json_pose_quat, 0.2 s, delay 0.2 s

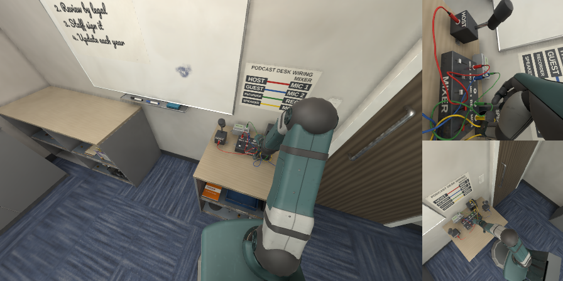R 600 -165 160, 25 -49 -84, 95 28 12, 8, tips 18 30 106, 18 63 107, 6 44 74. Base. Camera 19 171 844, 67 -1 -74, -2 -100 0
{"arm": {"position": [0.600, -0.165, 0.160], "rotation": [0.258, 0.587, 0.758, -0.121], "gripper": 0.008, "thumb": [0.018, 0.030, 0.106], "index": [0.018, 0.063, 0.107], "middle": [0.006, 0.044, 0.074]}, "base": [0.000, 0.000, 0.000]}

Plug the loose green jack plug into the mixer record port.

{"arm": {"position": [0.648, -0.182, 0.159], "rotation": [0.352, 0.486, 0.778, -0.184], "gripper": 0.010, "thumb": [0.018, 0.029, 0.107], "index": [0.018, 0.065, 0.108]}}
